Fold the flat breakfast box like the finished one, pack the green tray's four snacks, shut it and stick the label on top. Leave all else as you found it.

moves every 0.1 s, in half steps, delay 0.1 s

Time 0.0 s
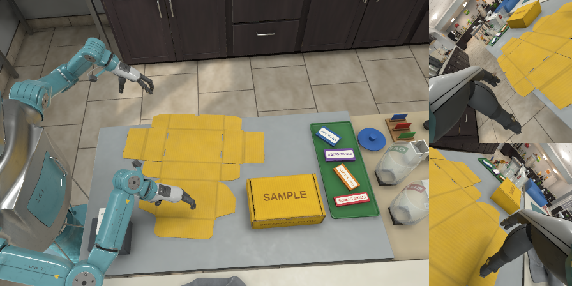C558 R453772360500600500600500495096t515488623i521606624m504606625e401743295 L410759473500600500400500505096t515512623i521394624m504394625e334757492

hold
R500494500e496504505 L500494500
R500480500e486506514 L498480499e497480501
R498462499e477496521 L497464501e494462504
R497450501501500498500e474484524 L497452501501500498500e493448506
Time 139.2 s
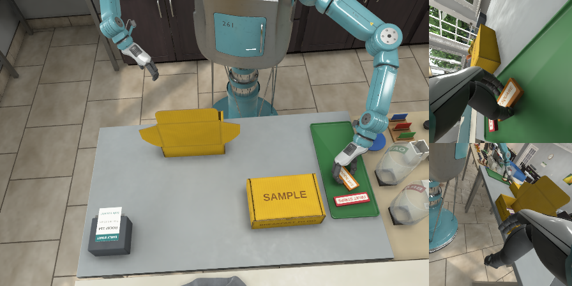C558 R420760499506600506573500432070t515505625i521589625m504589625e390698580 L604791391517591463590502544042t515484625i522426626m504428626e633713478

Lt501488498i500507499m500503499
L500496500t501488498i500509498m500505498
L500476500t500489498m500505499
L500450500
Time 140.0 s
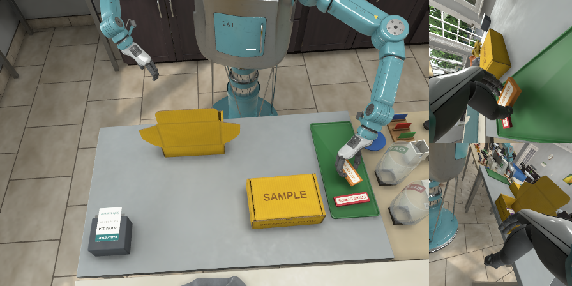C558 R420760499506600506573500432070t515505625i521589625m504589625e390698580 L604776391517591463590501544038t515481624i521427625m504429625e637706481

L500398498
L500406498e511464512
L500440500
hold
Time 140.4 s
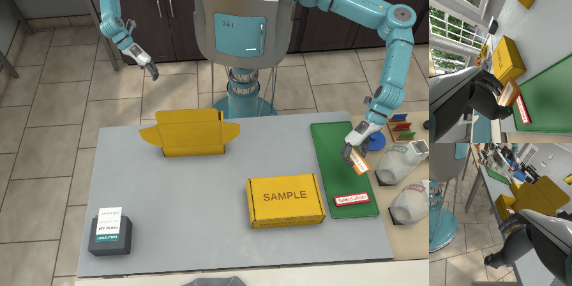C558 R420760499506600506573500432070t515505625i521589625m504589625e390697580 L604753391517591463590502544038t515481624i522427625m504429625e640697483

hold
Lt502490499m500502500
hold
L490488509
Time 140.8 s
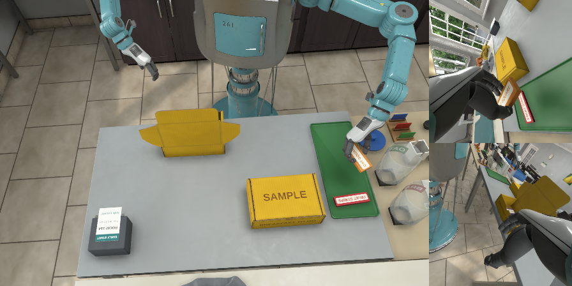C558 R420760499506600506574500432070t515505625i521589625m504589625e390697579 L604753391517591463590501544038t515481624i522427625m504429625e640697483

L472470521500504500500
L450464540498506500500
L427476556498510500500
L413490568500510500500
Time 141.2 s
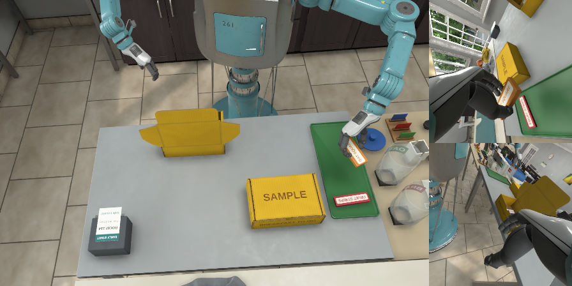C558 R420760499506600506573500432070t515505625i521589625m504589625e390697580 L596747397516591462591502541038t515481624i522427625m504430625e643695487

L410496570502510500500
L410496572502512501500
L410496570500512502500
L409500568500512500500
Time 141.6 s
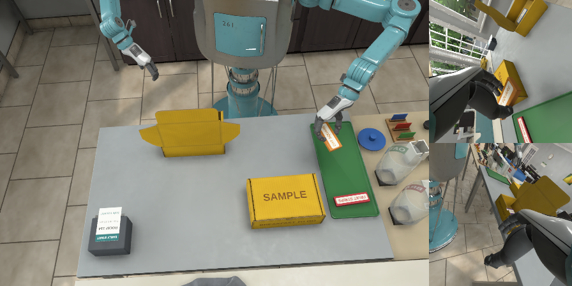C558 R420760499506600506573500432070t515505625i521589625m504589625e390697580 L580746409513591461594501535038t515481624i522427625m504430625e643695488

L406504565500512500500
L405514559502510501500
L403526551502510501500
L402532546500512502500e456530445
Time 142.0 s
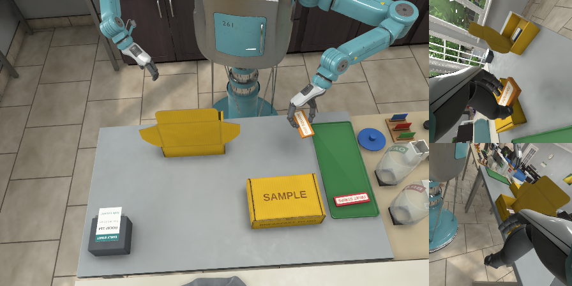C558 R420760500506600506574500432070t515505625i521589625m504589625e390697579 L557748424509591460596502526038t515481624i522427625m504430625e638700480

L399534544500512500500
L399534544500512500500
L399536544500512500500
L399536544500512502500
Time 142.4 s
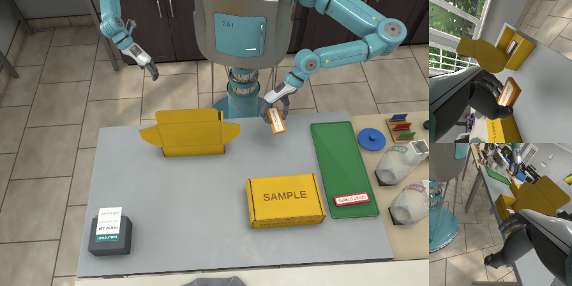C558 R420760499506600506574500432070t515505625i521589625m504589625e390697580 L536755433506591460598502518038t515481624i522427625m504430625e626709468

L399536544500510502500
L398530536500510500500e408544456
L395522525500508500500e400534458
L390512511500506500500
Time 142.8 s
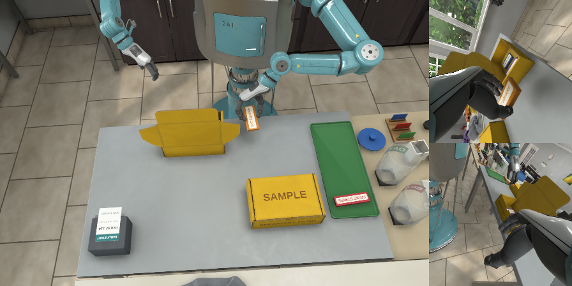C558 R420760499506600506574500432070t515505625i521589625m504589625e390697580 L517762440503591460599502512038t515481624i522427625m504430625e612717461

L387506502500506500500
L384500496
L384500494500504502500
L384500494499504502500
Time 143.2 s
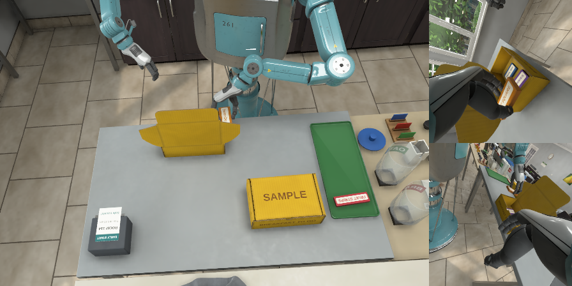C558 R420760499506600506574500432070t515505625i521589625m504589625e390697579 L490764441502592460600501507038t515481624i522427625m504430625e583722453

L386502494498506500500
L389508493e393492507
L395522490500504502500
L413544489
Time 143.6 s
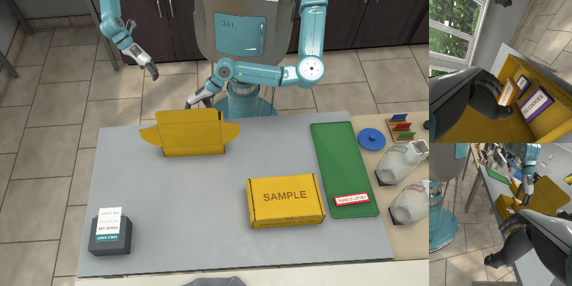C558 R420760499506600506574500432070t515505625i521589625m504589625e390697579 L467765440501591459600501505038t515481624i522427625m504430625e560721454

L438568488
L462578488
L483578490
L496566493
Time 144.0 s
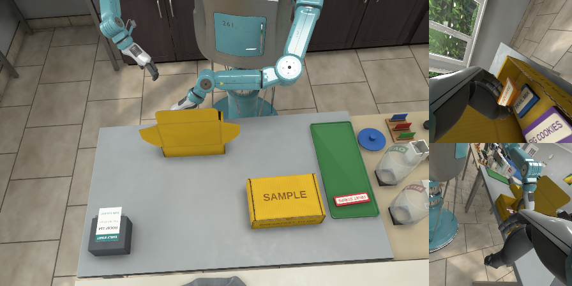C558 R420760499506600506574500432070t515505625i521589625m504589625e390697579 L455776438500592460600501504038t515481624i522427625m504430625e551725459

L501552496
L501532498t501494499i500504499m500501499
L502516500t500499500i499500500m500500501
L501506498t500501500i500499500m500499501
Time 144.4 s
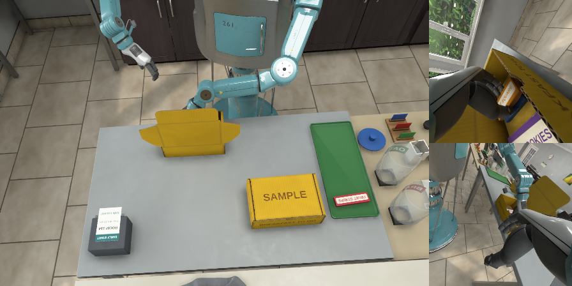C558 R420760500506600506573500432070t515505625i521589625m504589625e390697579 L454787437499591459600502503038t516482624i522427625m504430624e549730463

Lt500501500i500498500m500498501
Lt500502500i500498500m500496501
Lt500502500i500497500m500495501
Lt500504500i500496500m500490501
